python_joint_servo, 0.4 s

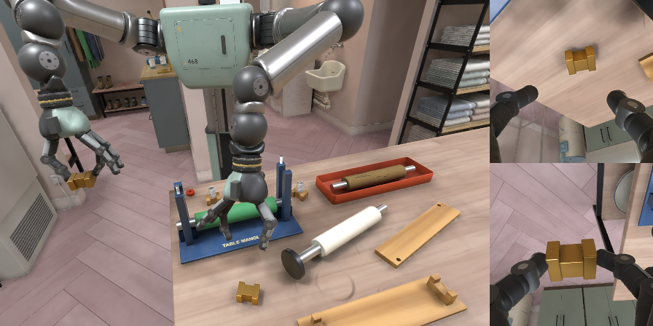R joints 119 34 -121 93 -63 15 38, 629 -200 244, 20 8 -98, -37 93 0, 40, tips 0 -30 144, 23 78 145, 0 28 146, -23 78 145. L joints 100 29 -118 85 -54 -6 35, 691 177 125, 38 -4 -92, 34 93 10, 64, tips 0 43 145, 23 -103 129, 0 -39 146, -23 -103 129. Torso joints 855. Base. Camera 1071 243 544, -85 -12 -52, -11 99 -5
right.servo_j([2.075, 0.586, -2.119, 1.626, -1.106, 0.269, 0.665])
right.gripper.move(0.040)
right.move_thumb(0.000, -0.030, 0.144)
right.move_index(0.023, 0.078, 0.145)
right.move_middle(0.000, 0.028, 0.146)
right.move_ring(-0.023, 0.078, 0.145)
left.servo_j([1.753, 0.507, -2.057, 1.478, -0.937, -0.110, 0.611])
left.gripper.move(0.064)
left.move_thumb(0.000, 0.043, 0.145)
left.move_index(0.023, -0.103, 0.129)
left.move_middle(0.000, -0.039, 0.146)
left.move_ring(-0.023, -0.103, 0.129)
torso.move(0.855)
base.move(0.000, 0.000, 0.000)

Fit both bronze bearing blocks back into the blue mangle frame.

right.servo_j([2.077, 0.589, -2.118, 1.630, -1.107, 0.269, 0.667])
right.gripper.move(0.025)
right.move_thumb(0.000, 0.000, 0.133)
right.move_index(0.023, 0.077, 0.145)
right.move_middle(0.000, -0.016, 0.124)
left.servo_j([1.609, 0.526, -2.025, 1.384, -0.770, -0.255, 0.727])
left.gripper.move(0.061)
left.move_thumb(0.000, 0.041, 0.145)
left.move_middle(0.000, -0.039, 0.147)
